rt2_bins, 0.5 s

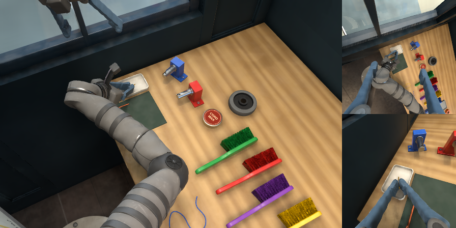R 614 90 24, 73 -2 -68, -2 -100 0, 2. L 539 100 358, 30 -7 -95, 46 -86 21, 124. Camera 189 -341 851, 43 25 -86, 54 -84 2

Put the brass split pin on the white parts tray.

0 128 128 128 128 128 128 221 128 128 128 128 128 128 0
